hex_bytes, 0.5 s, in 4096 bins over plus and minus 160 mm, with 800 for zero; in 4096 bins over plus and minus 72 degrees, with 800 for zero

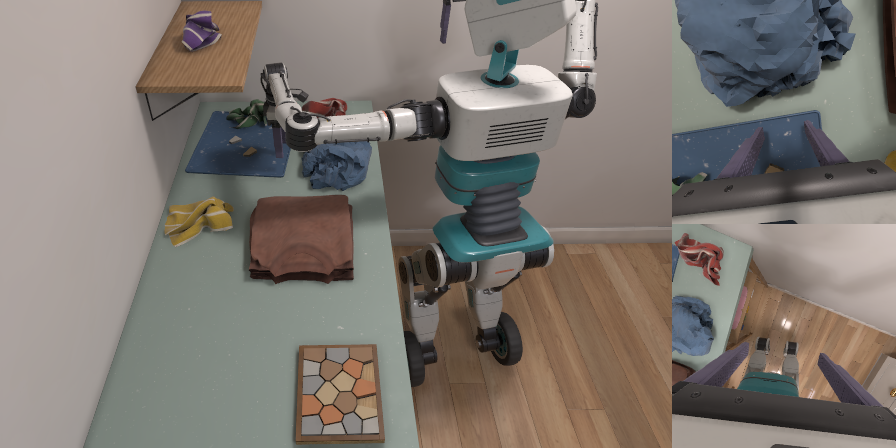R 403 686 1645, 0 100 0, 97 0 24, 128. L -177 994 1488, 1 100 0, -10 0 -99, 74. Base. Camera 1060, 0 67 74, 100 0 0

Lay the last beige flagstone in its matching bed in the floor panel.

80080080080080080000036E6588A87FB7FA8176C0800800800
